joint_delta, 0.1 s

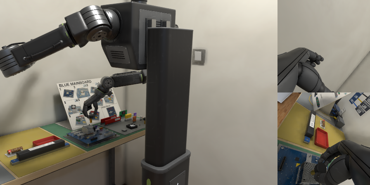R joints 32 34 -68 101 46 -46 -5, 415 -31 928, -1 0 -100, 44 90 0, 18, tips 13 23 104, 20 53 105, 6 54 105, -9 36 47, -18 35 42. L joints 53 45 -63 90 17 28 134, 583 73 1306, -12 -98 17, -96 7 -27, 81, tips 13 10 103, 18 -89 104, 3 -89 105, -11 -90 102, -24 -88 86. Torso joints 924. Base. Camera -622 763 1330, 64 -74 -21, -75 -66 2

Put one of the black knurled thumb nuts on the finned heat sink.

R507397485416430499553485t502512497i499494498m499493497r500500500l500500500 L501501500501500499501500 T499 B500500500
